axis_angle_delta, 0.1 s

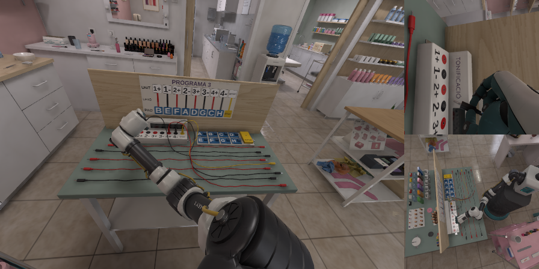R 598 -532 114, 2 -69 -73, 97 -15 17, 0, tips 18 36 106, 19 56 108, 7 45 62, -10 43 56, -22 41 51. Base. Head -62 34. Camera 96 -83 574, 31 -73 -61, -88 -46 11

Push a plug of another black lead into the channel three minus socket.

position: -3.1 -5.1 -0.2; rotation: -0.79 0.40 0.47 14.9; gripper: 0.0; thumb: 0.1 1.4 -0.9; index: 0.3 -1.5 -1.0; middle: 0.0 0.0 0.0; ring: 0.0 -0.1 0.0; little: 0.1 0.0 0.0
base: 0.0 0.0 0.0
